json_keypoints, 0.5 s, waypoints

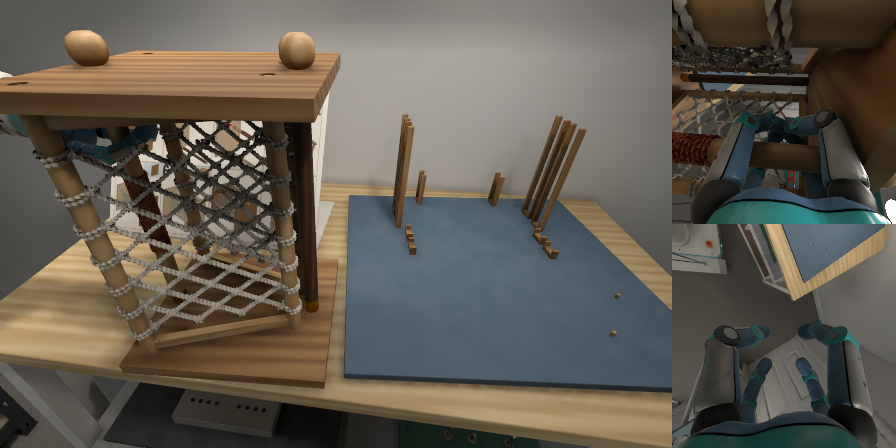R 359 -250 402, 35 3 -94, 72 -65 25, 45, tips 0 -29 123, 29 0 123, 0 29 123, -29 0 123. L 298 413 275, 50 -86 -9, 65 30 70, 0, tips 0 7 115, 5 0 116, 0 -6 116, -4 0 117. Base. Head 37 34. Camera 146 54 380, 66 50 -56, 60 -80 0
{"right": {"points": [317.8, -253.3, 514.2, 335.8, -229.0, 393.6, 382.7, -271.0, 409.7], "thumb": [0.0, -29.2, 122.7], "index": [29.4, 0.0, 122.9], "middle": [0.0, 29.2, 122.7], "ring": [-29.5, 0.0, 122.6]}, "left": {"points": [238.4, 515.8, 285.7, 304.9, 415.5, 281.6, 291.9, 409.5, 267.6], "thumb": [0.0, 6.7, 115.2], "index": [4.6, 0.0, 115.7], "middle": [0.0, -5.8, 116.3], "ring": [-4.1, 0.0, 116.8]}, "base": [0.0, 0.0, 0.000], "head": [0.646, 0.594]}

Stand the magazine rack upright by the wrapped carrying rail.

{"right": {"points": [318.6, -253.7, 513.8, 336.3, -229.3, 393.2, 383.7, -271.5, 409.3], "thumb": [0.0, -29.1, 122.6], "index": [30.1, 0.0, 123.0], "middle": [0.0, 28.7, 122.7], "ring": [-29.8, 0.0, 122.7]}, "left": {"points": [256.9, 484.2, 323.7, 322.9, 385.3, 304.6, 309.1, 380.8, 290.8], "thumb": [0.0, -10.2, 102.9], "index": [-23.3, 0.0, 90.2], "middle": [0.0, 25.1, 89.0], "ring": [26.9, 0.0, 86.6]}}
